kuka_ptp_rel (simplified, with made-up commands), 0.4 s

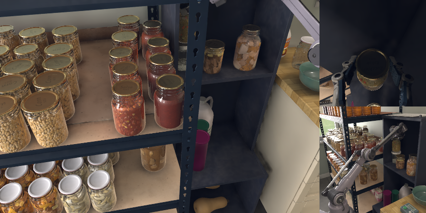R joints 21 54 67 52 60 -68, 746 -119 492, 72 45 -53, 53 -85 0, 67. Camera 76 640 830, 58 -53 -62, -68 -73 -2

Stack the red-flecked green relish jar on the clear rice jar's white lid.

PTP_REL {A1 -0.95, A2 -2.26, A3 2.73, A4 -1.47, A5 -2.40, A6 2.48}
GRIP(57.5)
